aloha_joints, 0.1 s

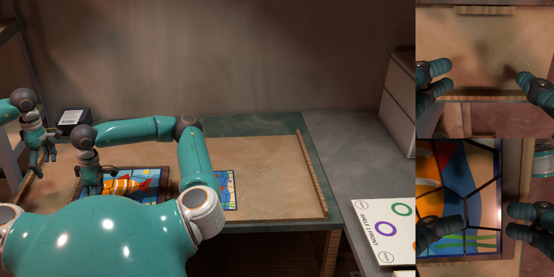R joints 128 30 -66 111 -82 97 115, 361 73 61, 0 2 -100, -100 10 0, 40, tips 0 -29 130, 12 28 131, -12 28 131. L joints 125 84 -62 114 -69 104 -124, 458 236 139, -1 0 -100, -99 12 1, 66, tips 0 42 141, 12 -41 143, -12 -41 142. Torso joints 267. Base. Camera -623 -215 900, 84 -5 -55, -9 -100 -4
[2.180, 1.474, -1.078, 1.997, -1.196, 1.811, -2.165, 0.52, 0.000, 0.042, 0.141, 0.012, -0.041, 0.143, -0.012, -0.041, 0.142, 2.233, 0.532, -1.144, 1.934, -1.426, 1.701, 2.006, 0.32, 0.000, -0.029, 0.130, 0.012, 0.028, 0.131, -0.012, 0.028, 0.131, 0.267, 0.000, 0.000, 0.000]

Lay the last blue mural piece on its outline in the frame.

[2.178, 1.474, -1.076, 1.999, -1.197, 1.811, -2.164, 0.52, 0.000, 0.041, 0.141, 0.012, -0.041, 0.143, -0.012, -0.041, 0.143, 2.327, 0.564, -1.124, 1.901, -1.323, 1.714, 1.985, 0.48, 0.000, -0.041, 0.141, 0.012, 0.037, 0.141, -0.012, 0.037, 0.141, 0.267, 0.000, 0.000, 0.000]
